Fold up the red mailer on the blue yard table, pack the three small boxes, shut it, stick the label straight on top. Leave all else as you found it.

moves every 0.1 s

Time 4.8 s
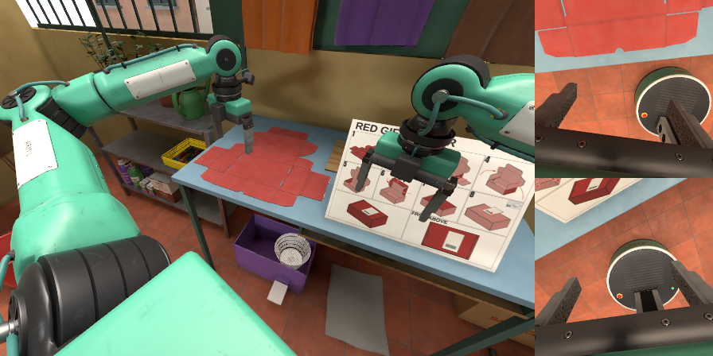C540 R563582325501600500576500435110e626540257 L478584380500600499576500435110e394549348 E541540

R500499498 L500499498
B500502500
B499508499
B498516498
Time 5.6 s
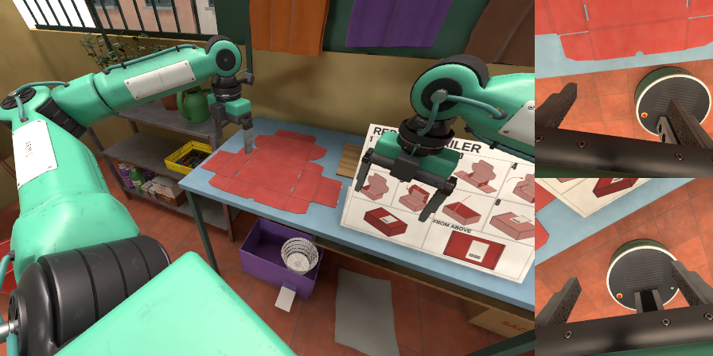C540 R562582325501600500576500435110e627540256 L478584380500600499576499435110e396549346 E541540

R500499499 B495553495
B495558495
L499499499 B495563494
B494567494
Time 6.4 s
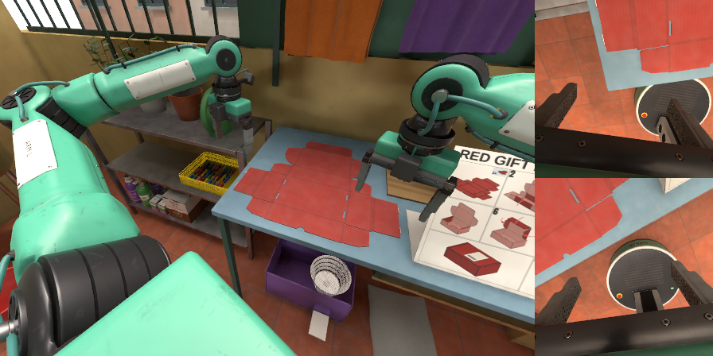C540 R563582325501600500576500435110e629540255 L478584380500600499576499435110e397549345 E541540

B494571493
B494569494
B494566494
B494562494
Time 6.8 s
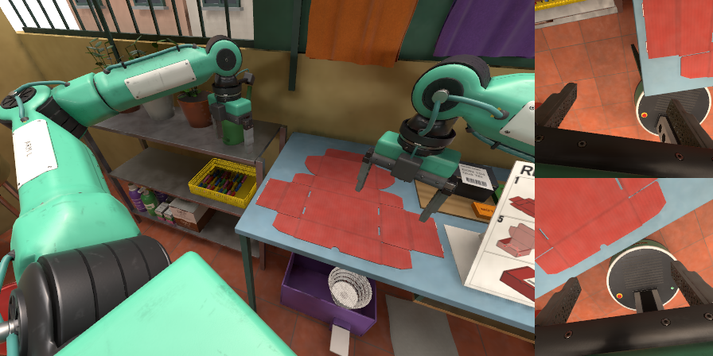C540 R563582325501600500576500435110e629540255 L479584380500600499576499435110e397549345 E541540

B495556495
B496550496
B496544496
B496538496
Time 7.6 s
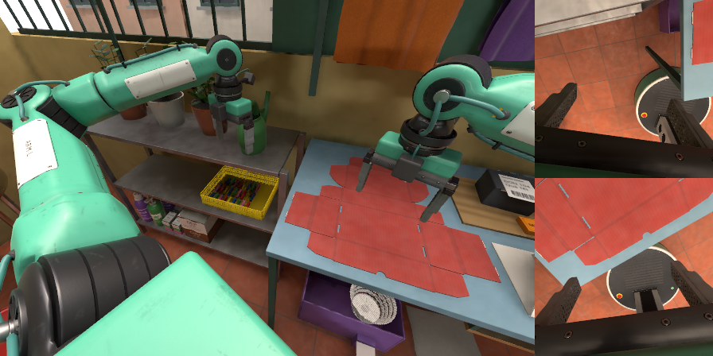C540 R563582325501600500576499435110e627540256 L479584380500600499576499435110e395549347 E541540

L501498498
hold
hold
hold
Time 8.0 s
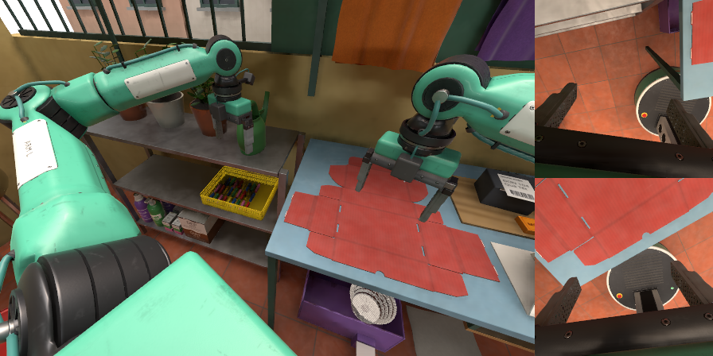C540 R563582325501600500576500435110e626540257 L478584380500600499576499435110e394549348 E541540

hold
hold
hold
E490501
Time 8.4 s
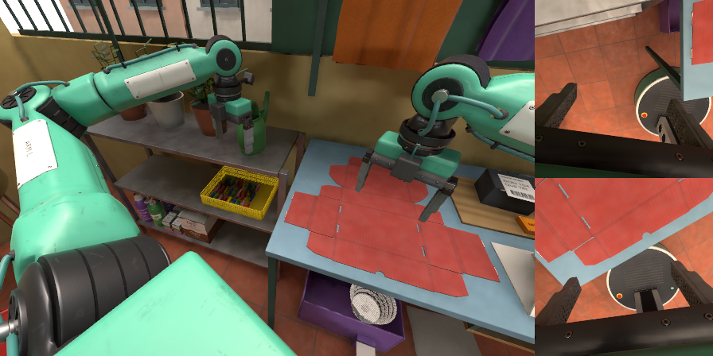C540 R563582325501600500576500435110e626540257 L478584380500600499576499435110e394549348 E541540

E465504
E431508
E400511
E385513
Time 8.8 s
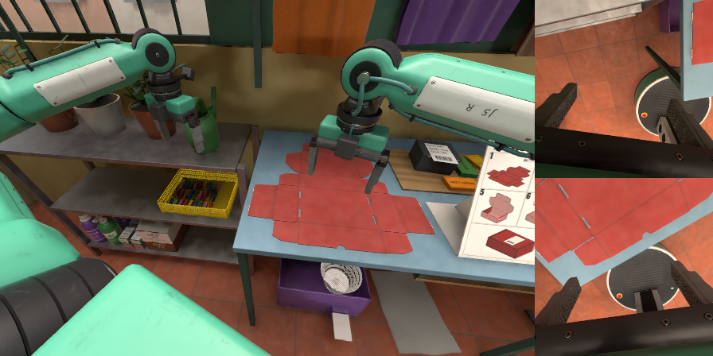C542 R534581338501600500591500459110e613539291 L437583367500600499591499459110e366548312 E525542

E390512
E415510
hold
hold
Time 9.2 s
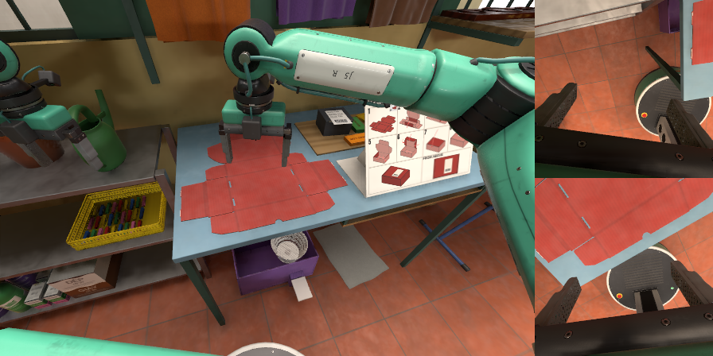C544 R495581342500600500600500493110e586538324 L395582337501600500600499492110e346548261 E505544

hold
hold
hold
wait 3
R499500498499501501500
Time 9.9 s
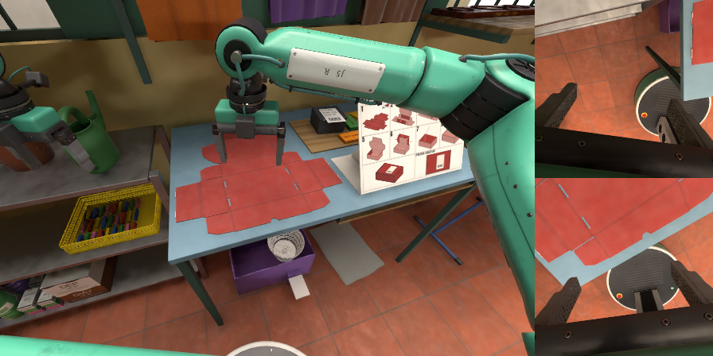C544 R494581342500600500600500494110e585538326 L393582335501600500600499494110e346548258 E504544

R496501496498502503500
R493502494496503505500e500503501
R490503492493504507500e501501500
R486504490491506510500e503503500
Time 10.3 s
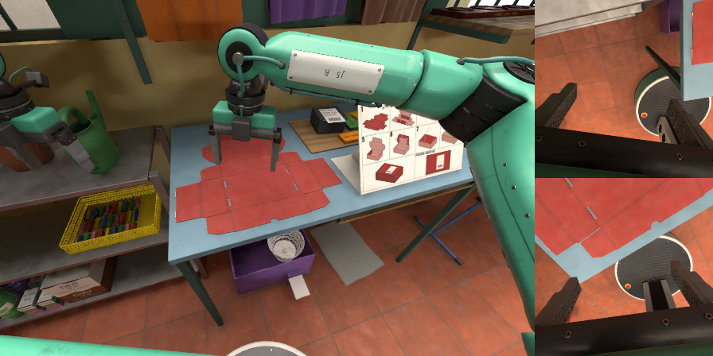C544 R490582339492599493599507489110e585539326 L393582335501600500600499494110e346547258 E504544

R481503488489509512500e503508501
R478501487486511514500e503510502
R475499487483513516500e503510502
R472496488481516517500e506511501
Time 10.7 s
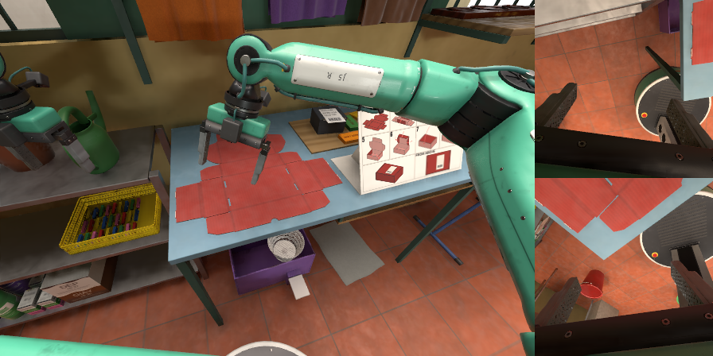C544 R480583334470592475593522469110e587542326 L393582335501600500600499494110e346548258 E504544

R469492490478519518500e505511501
R467486494475522519500e506513501
R467481500473525520500e508515501
R469477508470527520500e508516501
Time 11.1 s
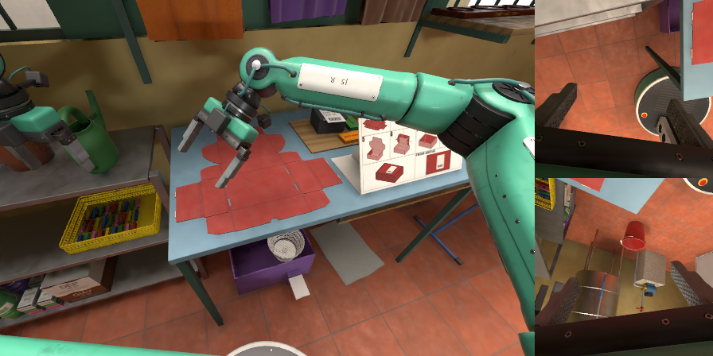C544 R466577333437567461570526433110e589546327 L393582335501600500600499494110e346548258 E504544

R471473518467530520500e507516501
R474472530464533519500e509518500
R480474543461535519500e508518500
R489477556459537518500e508519500
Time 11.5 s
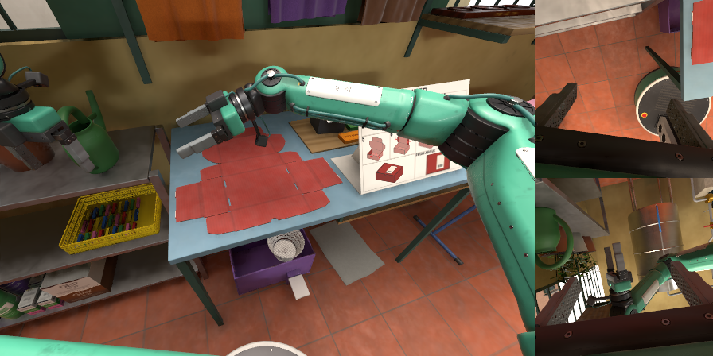C544 R455566347408528473526493404110e593552327 L393582335501600500600499494110e346547258 E504544

R499485568457538517500e510521499
R509495577455539516500e508519499
R521510584453541515500e507519499
R533525586451542514500
